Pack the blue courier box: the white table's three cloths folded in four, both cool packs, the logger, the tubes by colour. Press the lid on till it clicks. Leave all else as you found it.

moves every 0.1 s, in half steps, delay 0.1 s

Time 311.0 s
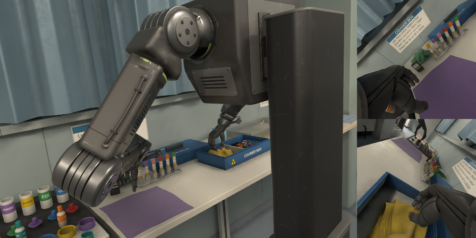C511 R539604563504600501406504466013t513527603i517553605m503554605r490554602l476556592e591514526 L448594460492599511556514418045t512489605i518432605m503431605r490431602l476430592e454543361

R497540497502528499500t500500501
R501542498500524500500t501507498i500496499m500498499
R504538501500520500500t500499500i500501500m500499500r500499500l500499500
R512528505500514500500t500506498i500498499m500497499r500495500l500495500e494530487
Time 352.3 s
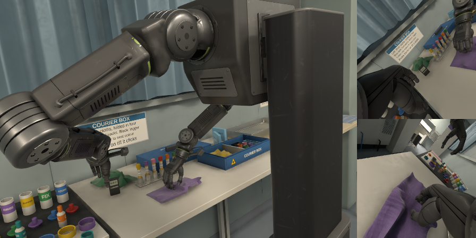C511 R485617499499600499422499437009t514534601i517554604m503558604r490558602l476560592e559527518 L432583451496598517527517405045t512490604i518432605m503432605r489431602l477429592e438518351

Rt500506498i500493499m500495500r500495500l501495500
R504506501t500505499m500496500r500496500l500496500
R504506501500500500500t500507498i500492499m500496500r500496500l500497500
Rt501508497i500491498m500495499l500497500
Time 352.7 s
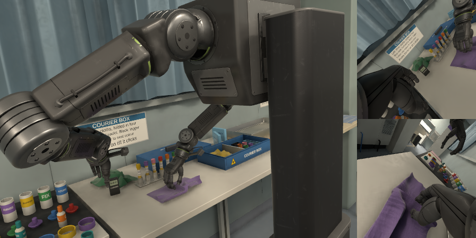C511 R485617499499600499422499437007t514535601i517553604m503555604r490552603l477554592e560527518 L432583451496598517527517405045t512490604i518432605m503432605r489431602l477429592e438518351

Rt501509497i500490498m500495499r500497500l500497500
R504508501500500500500t501510496i500490497m500495499l500497500
Rr500498500
R506506500t501511496m500495499r500498500l500498500
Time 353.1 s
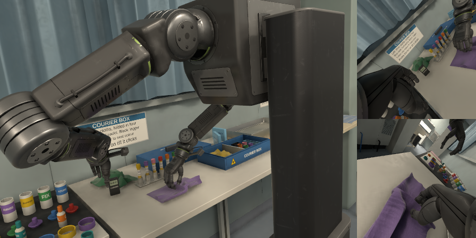C511 R485617499499600499422498437005t514534601i518552605m503553605r490550603l477551592e560527518 L432583451496598517527517405045t512490604i518432605m503432605r489431602l477429592e438518351

R506506500500500500500i499490497
hold
Rt501511496m501495499r500498499l500499500
Rt501512495i500489496m501495498
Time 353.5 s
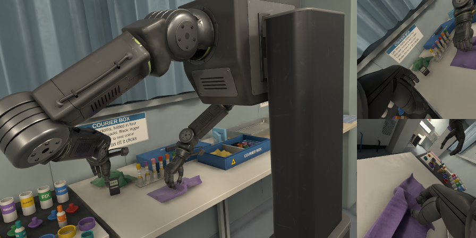C511 R485617499498600498422498437004t514535602i517552605m503552605r490548602l477549592e560527518 L432583451496598517527517405045t512490604i518432605m503432605r489431602l477429592e438518351

R504508501500500500500
Rm500495498r500499500
Ri499490497
hold
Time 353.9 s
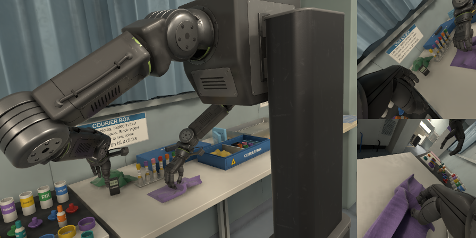C511 R485617500498600498422498437003t513535602i517551605m504551604r490547602l477549592e560527518 L432583451496598517527517405045t512490604i518432605m503432605r489431602l477429592e438518351

hold
R504500499l500499500
R504490499
R504474499r500499500
R502456499t502512496i500491497m500496499
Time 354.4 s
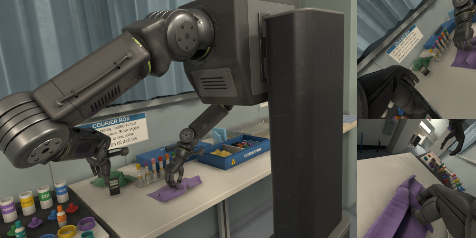C511 R486616500499600498422498437001t513536601i517549605m504549604r490547602l477548592e561526519 L432583451496598517527517405045t512490604i518432605m503432605r489431602l477429592e438518351

R504442501
R504432501t502512495i500490497m500496499r500498500l500499500
R505428503t502512494i500489496m500495498l500498500e511446530
R506426505t502513494e511444528
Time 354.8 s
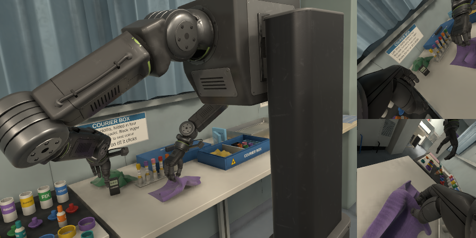C511 R486606500498600499422498437000t513536602i518550605m503549604r490545603l476547592e563519523 L432583451496598517527517405045t512490604i518432605m503432605r489431602l477429592e438518351

R506426505i499489496e512446526
R506428506e513450523
R506430506e515454521
R507434510r500499500e516458518
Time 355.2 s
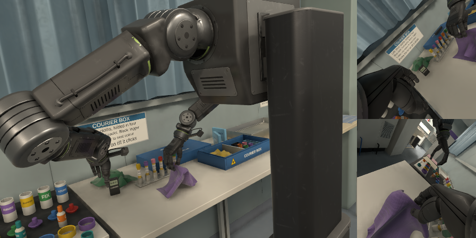C511 R486595501498600499422498438000t513536602i517550605m503549604r490545602l477546592e565511527 L432583451496598517527517405045t512490604i518432605m503432605r489431602l477429592e438518351

R507438510e519462515
R508442512e521466513
R512448517e520470511
R517452522
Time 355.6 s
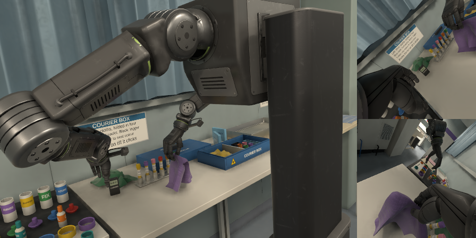C511 R487586503498600498422498438000t513536602i517550605m503549604r490545603l477546592e568505530 L432583451496598517527517405045t512490604i518432605m503432605r489431602l477429592e438518351

R524456530
R530458537
R536460543
R542464548
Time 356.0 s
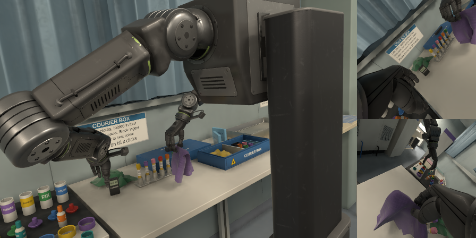C511 R491579508498600498422498437000t513536602i517550605m503549604r490545603l477546592e574501531 L432583451496598517527517405045t512490604i518432605m503432605r489431602l477429592e438518351

R543468552
R544472549
R538478543
R529486533
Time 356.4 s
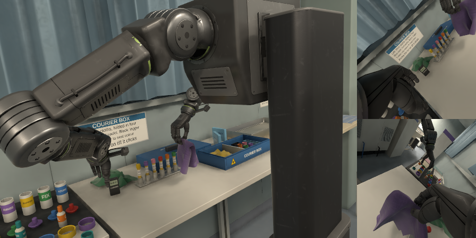C511 R497575516498600498422498437000t513536602i517550605m503549604r490544603l477546592e582500531 L432583451496598517527517405045t512490604i518432605m503432605r489431602l477429592e438518351

R518492519
hold
R505498503
hold
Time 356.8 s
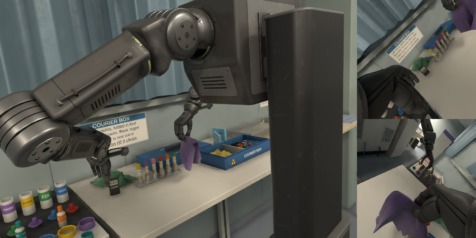C511 R499574519498600498422498437000t513536602i517550605m503549604r490544603l477546592e584499531 L432583451496598517527517405045t512490604i518432605m503432605r489431602l477429592e438518351

hold
R502498499
hold
hold
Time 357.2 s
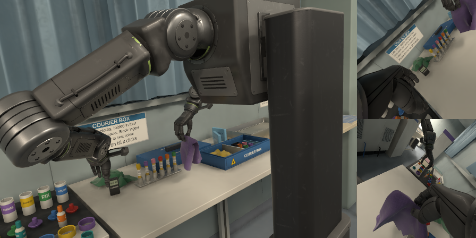C511 R500574519498600498422498437000t513536602i517550605m503549604r490544603l477546592e584499531 L432583451496598517527517405045t512490604i518432605m503432605r489431602l477429592e438518351

hold
hold
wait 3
R496498495
R488500489e486494502
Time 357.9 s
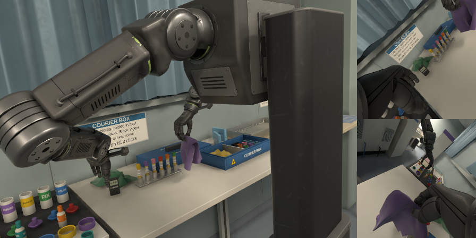C511 R499574519498600498422498437000t513536602i517550605m503549604r490544603l477546592e584499531 L432583451496598517527517405045t512490604i518432605m503432605r489431602l477429592e438518351

R476500482
R465500475
R457500469501502502500
R452502467
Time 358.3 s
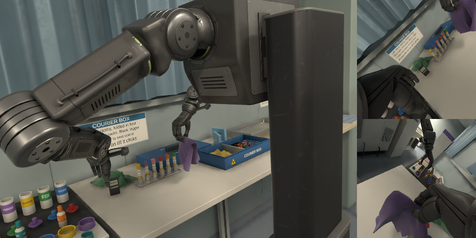C511 R496574516499600498422498437000t513536602i517550605m503549604r490544603l477546592e579499531 L432583451496598517527517405045t512490604i518432605m503432605r489431602l477429592e438518351

R452502465
R452504465500502500500
R451504463500504500500e449502497
R451506463e446502495
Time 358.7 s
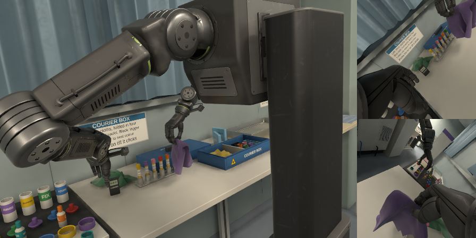C511 R488575511498600498421498438000t513536602i517550605m503549604r490544603l477546592e571500531 L432583451496598517527517405045t512490604i518432605m503432605r489431602l477429592e438518351

R453506464499504502500e450502494
R453506464
R453510464499504502500
R450512461499504502500
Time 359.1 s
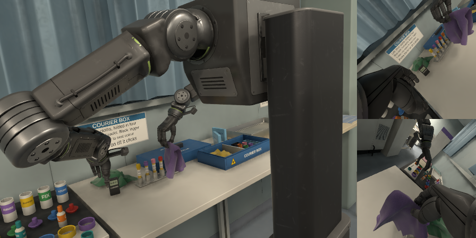C511 R480576506498600498420497440000t513536602i517550605m503549604r490544603l477546592e563500530 L432583451496598517527517405045t512490604i518432605m503432605r489431602l477429592e438518351

R448518459499504502500
R450524459497504505500
R456528465497504505500
R467532474497504505500
